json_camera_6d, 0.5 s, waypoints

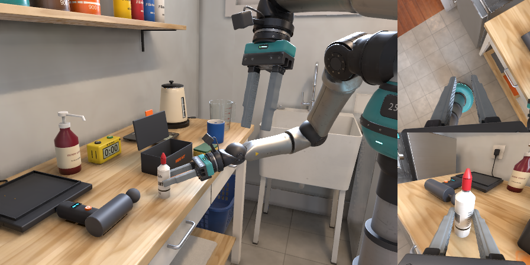R -97 137 861, -93 31 -21, -30 -27 91, 34. L 101 -18 517, -18 98 1, -71 -13 69, 30. Camera 1341, 1 -96 -30
{"right": {"position": [-0.097, 0.137, 0.861], "rotation": [-0.229, -0.910, -0.347, -0.302, -0.272, 0.914], "gripper": 0.034}, "left": {"position": [0.101, -0.018, 0.517], "rotation": [-0.683, -0.117, -0.721, -0.708, -0.134, 0.693], "gripper": 0.030}}

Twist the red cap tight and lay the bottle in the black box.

{"right": {"position": [-0.082, 0.108, 0.834], "rotation": [-0.220, -0.906, -0.362, -0.357, -0.270, 0.894], "gripper": 0.031}, "left": {"position": [0.100, -0.008, 0.524], "rotation": [-0.573, -0.005, -0.820, -0.814, -0.118, 0.569], "gripper": 0.030}}
